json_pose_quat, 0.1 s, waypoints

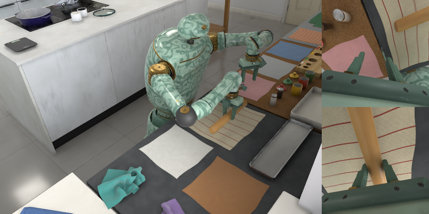R 479 -113 835, 1 -1 -100, 100 -6 1, 37. L 456 126 922, -1 0 -100, -63 -78 0, 54. Base. Camera 972 -1149 1734, -54 59 -60, 76 64 -6
{"right": {"position": [0.479, -0.113, 0.835], "rotation": [0.007, 0.730, 0.684, 0.001], "gripper": 0.037}, "left": {"position": [0.456, 0.126, 0.922], "rotation": [0.001, -0.942, 0.334, 0.004], "gripper": 0.054}, "base": [0.000, 0.000, 0.000]}

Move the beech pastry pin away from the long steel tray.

{"right": {"position": [0.415, -0.099, 0.835], "rotation": [0.003, 0.724, 0.690, -0.002], "gripper": 0.025}, "left": {"position": [0.459, 0.121, 0.919], "rotation": [0.002, -0.963, 0.271, 0.000], "gripper": 0.051}}
